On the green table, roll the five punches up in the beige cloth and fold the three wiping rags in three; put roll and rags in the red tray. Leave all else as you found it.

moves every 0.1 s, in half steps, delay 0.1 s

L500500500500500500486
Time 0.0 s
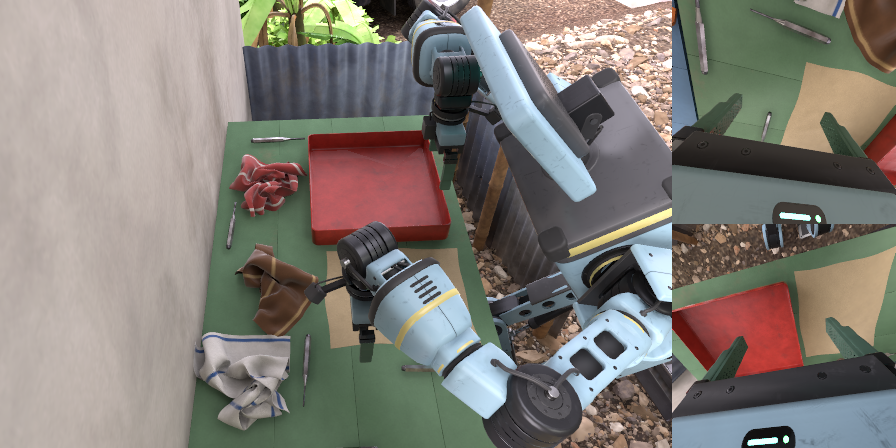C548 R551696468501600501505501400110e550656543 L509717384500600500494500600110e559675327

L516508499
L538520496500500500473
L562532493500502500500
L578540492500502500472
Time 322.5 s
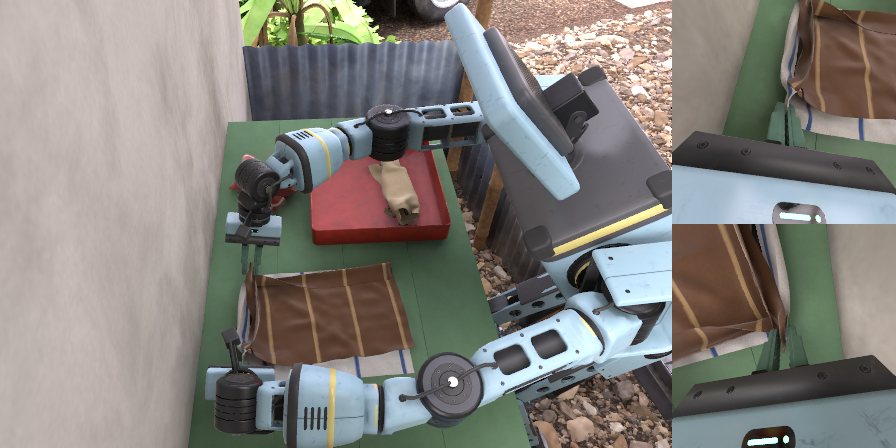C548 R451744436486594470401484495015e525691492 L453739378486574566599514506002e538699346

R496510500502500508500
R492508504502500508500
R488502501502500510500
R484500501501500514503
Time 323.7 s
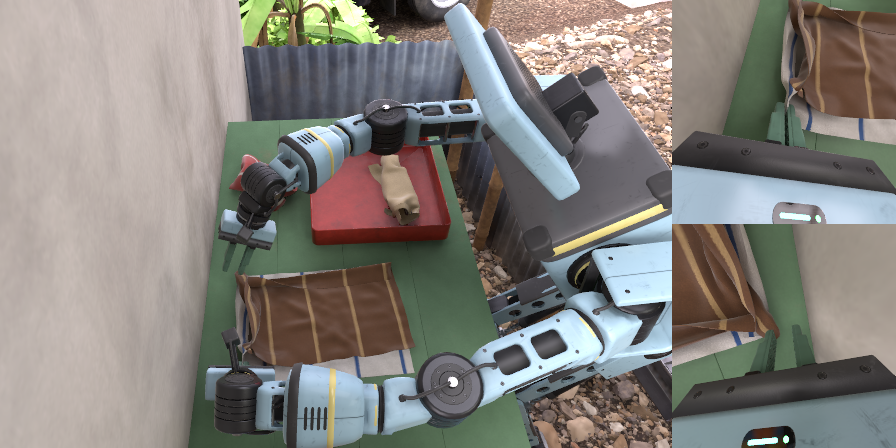C548 R441743439464588471408460495024e524691499 L453739378486574566599514506002e538699346

R507456524500500498500
R523452529500502492504
R538448534503502486500
R550446536505500482500e504456542
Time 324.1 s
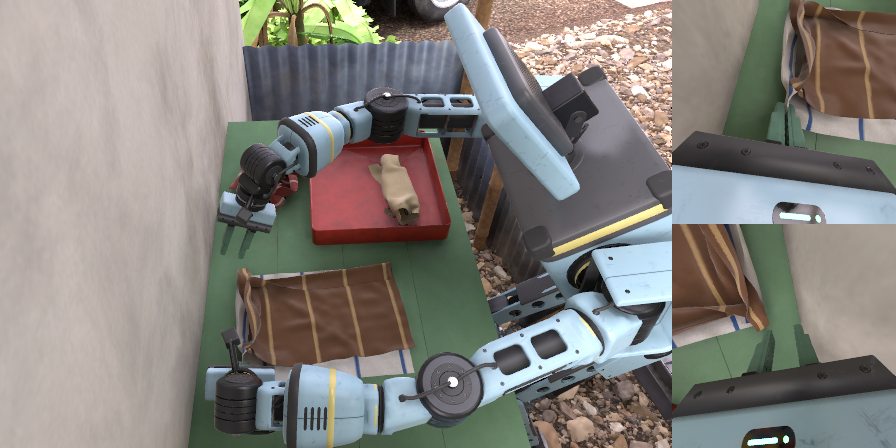C548 R444733444466590471407464495029e525685507 L453739378486574566599514505002e538699346

R549450532505500482500
R541460526503500484500
R523478515503500488500
R508494506
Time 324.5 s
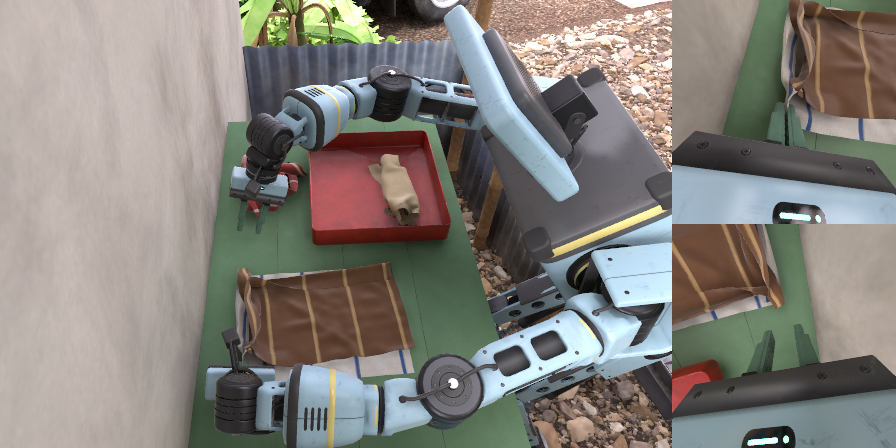C548 R453723451477594474403475495029e526678513 L454739378486574566599514505002e538699346

hold
hold
R504500500500500500504 L498502500500500502510
R508500500500500498507 L494506498500500504521
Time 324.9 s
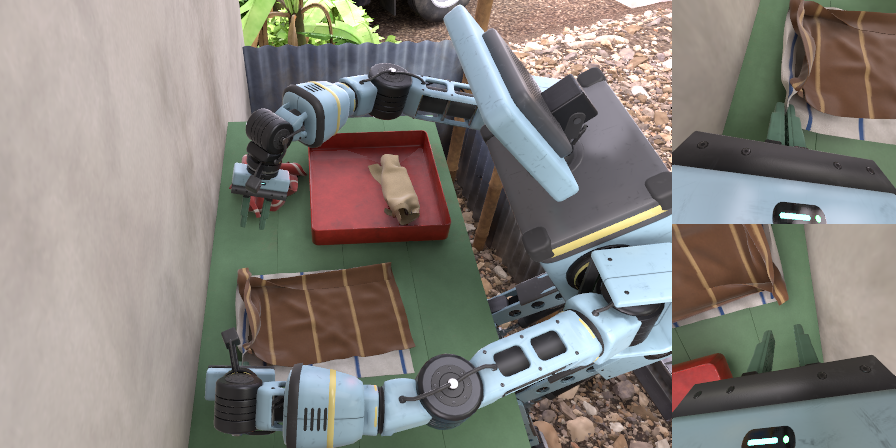C548 R453723451478594475403476494029e526678513 L453739378486574566599514506003e538699346

R512500501 L492508498
R514500501500500498505 L490508498500500504507
R518500501500500496500 L490506498
R522502501500500496509 L494504494500500502500
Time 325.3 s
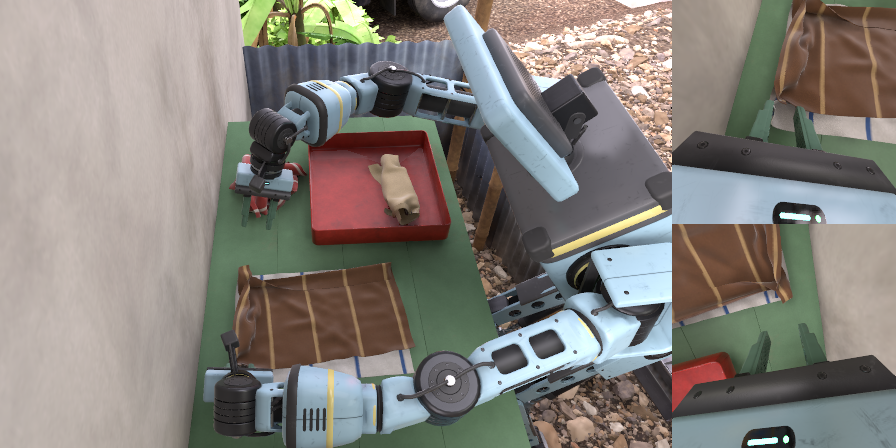C548 R456723452480595475403478495041e526678515 L452741377484573566598516505030e537699349

R530502497500500494500 L497492480
R538500496502500494511 L500480464498500502500e496476510
R545500490502500494500 L502468458494500500500e497470512
R547500490502500492505 L504464460494498500500e494470510
